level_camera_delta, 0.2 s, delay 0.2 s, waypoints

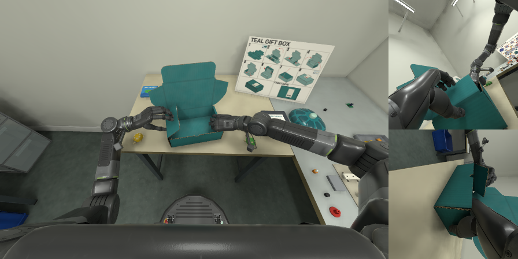R 115 531 405, -14 71 69, -99 -6 -15, 4, tips 10 38 125, 21 56 123, 5 58 123, -13 58 122, -28 59 109. L -118 450 348, 84 51 17, -50 86 -10, 63, tips 16 -5 126, 21 -81 126, 4 -85 126, -13 -80 122, -27 -82 110. Base. Head 0 52. Camera 557, 0 82 57, 100 0 0

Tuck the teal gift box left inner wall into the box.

R501513499503500501497t508538482i499489496m500497498r501495499l500498500 L501500501500500500495t499497500i500502500m500502500r500502500l500501500 B500500500 E500499
